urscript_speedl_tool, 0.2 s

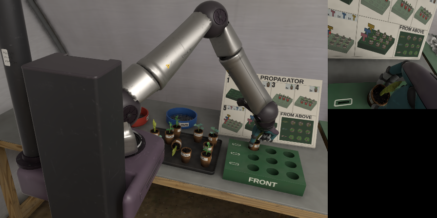R 380 583 917, -17 97 18, 73 0 68, 33, tips 15 23 124, 24 71 125, 6 72 125, -10 43 56, -22 42 51. Base. Camera 662, 1 44 90, 100 -3 0

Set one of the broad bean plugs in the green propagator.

speedl(in_tool([-0.005, 0.001, 0.023, 0.00, 0.00, 0.00]), a=5)
rq_move(206)
set_thumb([0.000, 0.000, 0.000])
set_index([0.000, 0.000, 0.000])
set_middle([0.000, 0.000, 0.000])
set_ring([0.000, 0.000, 0.000])
set_little([0.000, 0.000, 0.000])
set_base([0.000, 0.000, 0.00])
